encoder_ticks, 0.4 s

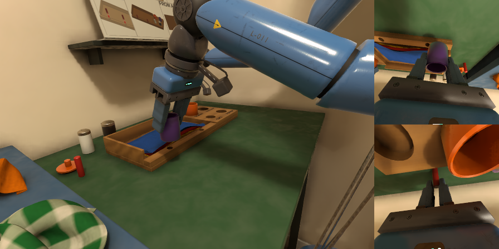R joints -10 30 61 -3 -60 7, 718 -115 48, 52 4 -85, -7 100 0, 16. L joints 5 -7 124 4 -92 -8, 465 231 114, 42 -4 -90, 8 100 0, 45. Torso joints 683. Base. Camera 170 531 249, 59 -74 -33, -79 -61 -6
1935,2386,2745,2010,1370,2125,16,2101,1967,3464,2094,997,1954,45,683,0,0,2048

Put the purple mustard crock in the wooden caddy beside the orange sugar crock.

1935,2386,2745,2010,1368,2125,8,2100,1967,3465,2094,996,1954,36,683,0,0,2048
